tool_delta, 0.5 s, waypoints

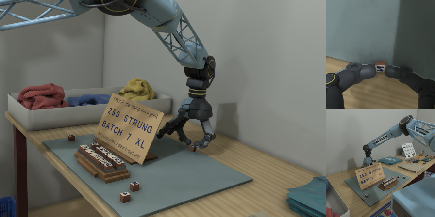R 135 414 1141, 1 100 0, -79 1 62, 13, tips 0 -20 158, 30 124 157, 0 17 160, -30 125 157. Base. Camera 443, 2 25 97, 100 -8 0

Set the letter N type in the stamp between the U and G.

R500500499500500500487t500502500i500491507m500495498r500492507 B500500500
